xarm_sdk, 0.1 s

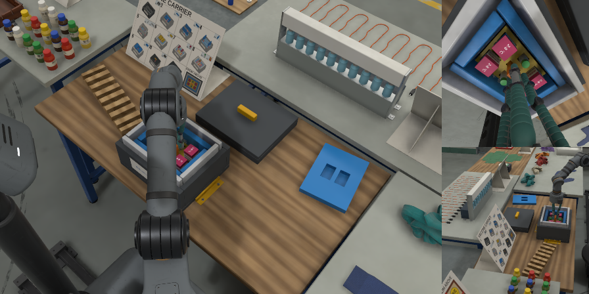R 505 446 125, 0 0 -100, 100 0 0, 23. Base. Camera -89 -248 1345, 45 38 -81, 65 -76 2
arm.set_servo_cartesian([504.9, 445.8, 124.8, -179.8, -0.2, 90.3])
arm.set_gripper_position(152)
base.move(0.0, 0.0, 0.0)

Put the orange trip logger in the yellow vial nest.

arm.set_servo_cartesian([505.2, 446.1, 115.9, -179.8, -0.3, 90.3])
arm.set_gripper_position(128)
